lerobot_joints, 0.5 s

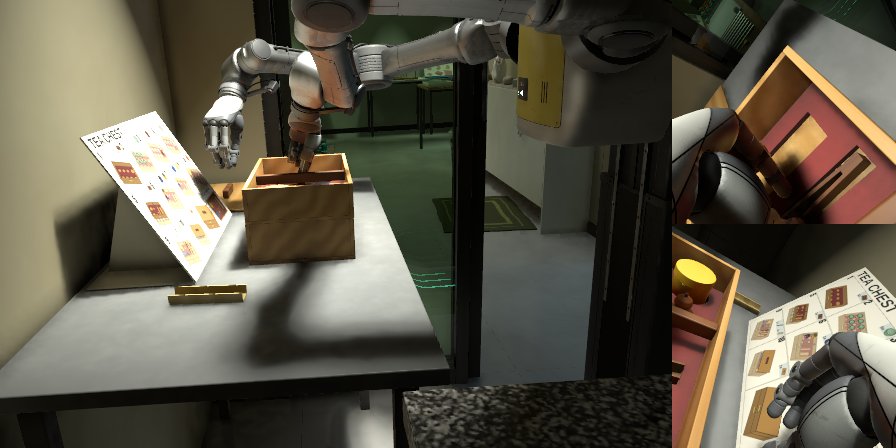R joints 59 55 -47 85 101 -64 -37, 724 -239 153, 3 9 -100, 34 93 9, 19, tips 16 33 134, 26 68 136, 7 68 135, -11 43 71. L joints 98 20 -100 102 66 -39 22, 560 -184 115, 25 16 -95, -2 99 16, 10, tips 16 -32 134, 16 -70 136, 7 -47 78, -11 -43 71. Torso joints 706. Base. Camera 489 986 372, 0 -95 -30, -100 1 -5
{"right_j1.pos": 59.1, "right_j2.pos": 55.1, "right_j3.pos": -46.5, "right_j4.pos": 85.0, "right_j5.pos": 101.2, "right_j6.pos": -64.0, "right_j7.pos": -37.0, "right_grip.pos": 19, "right_thumb_x.pos": 15.6, "right_thumb_y.pos": 32.5, "right_thumb_z.pos": 134.5, "right_index_x.pos": 25.7, "right_index_y.pos": 67.8, "right_index_z.pos": 135.7, "right_middle_x.pos": 7.0, "right_middle_y.pos": 68.3, "right_middle_z.pos": 135.4, "right_ring_x.pos": -10.8, "right_ring_y.pos": 43.0, "right_ring_z.pos": 71.1, "left_j1.pos": 98.3, "left_j2.pos": 20.2, "left_j3.pos": -100.3, "left_j4.pos": 102.0, "left_j5.pos": 66.1, "left_j6.pos": -38.6, "left_j7.pos": 21.9, "left_grip.pos": 10, "left_thumb_x.pos": 15.6, "left_thumb_y.pos": -32.2, "left_thumb_z.pos": 134.0, "left_index_x.pos": 16.1, "left_index_y.pos": -70.3, "left_index_z.pos": 135.6, "left_middle_x.pos": 6.9, "left_middle_y.pos": -46.7, "left_middle_z.pos": 78.3, "left_ring_x.pos": -10.6, "left_ring_y.pos": -43.2, "left_ring_z.pos": 70.8, "t1.pos": 706.2, "forward.pos": 0.0, "left.pos": 0.0, "turn_left.pos": 0.0}

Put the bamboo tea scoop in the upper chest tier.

{"right_j1.pos": 59.1, "right_j2.pos": 55.1, "right_j3.pos": -46.5, "right_j4.pos": 85.1, "right_j5.pos": 101.1, "right_j6.pos": -63.9, "right_j7.pos": -37.0, "right_grip.pos": 19, "right_thumb_x.pos": 15.1, "right_thumb_y.pos": 32.0, "right_thumb_z.pos": 134.6, "right_index_x.pos": 25.7, "right_index_y.pos": 67.8, "right_index_z.pos": 135.7, "right_middle_x.pos": 7.0, "right_middle_y.pos": 68.4, "right_middle_z.pos": 135.4, "right_ring_x.pos": -10.8, "right_ring_y.pos": 43.0, "right_ring_z.pos": 71.2, "left_j1.pos": 102.7, "left_j2.pos": 24.0, "left_j3.pos": -97.4, "left_j4.pos": 103.9, "left_j5.pos": 74.8, "left_j6.pos": -39.6, "left_j7.pos": 16.9, "left_grip.pos": 8, "left_thumb_x.pos": 15.5, "left_thumb_y.pos": -31.2, "left_thumb_z.pos": 134.0, "left_index_x.pos": 16.2, "left_index_y.pos": -67.1, "left_index_z.pos": 135.5, "left_middle_x.pos": 6.9, "left_middle_y.pos": -46.8, "left_middle_z.pos": 79.8, "left_ring_x.pos": -10.6, "left_ring_y.pos": -43.5, "left_ring_z.pos": 70.5, "t1.pos": 706.2, "forward.pos": 0.0, "left.pos": 0.0, "turn_left.pos": 0.0}
